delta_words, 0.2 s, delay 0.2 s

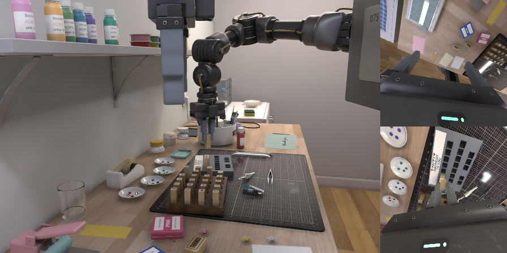R 54 266 1031, 0 100 -1, 92 0 40, 14. L -16 35 378, 0 100 0, 1 0 100, 110. Base. Camera 1106, 0 22 98, 100 2 0

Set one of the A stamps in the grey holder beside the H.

R left 3 down 10 away 13 cw 26 close 4 L right 0
